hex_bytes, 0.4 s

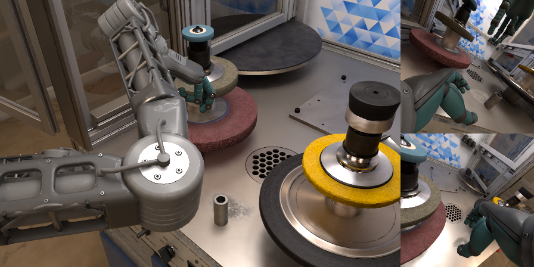R -44 450 692, 0 100 0, 100 0 0, 52, tips 15 13 124, 24 80 125, 6 80 125, -10 40 66. L -121 623 614, 79 40 -47, -51 0 -86, 57, tips 15 -11 124, 24 -83 125, 6 -83 125, -10 -40 66. Camera 680, -2 61 79, 100 4 0

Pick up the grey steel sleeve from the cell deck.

80080080080080080074480080080080080080080080080080080080090171FA11800800800672800800800800800800800800800800800800
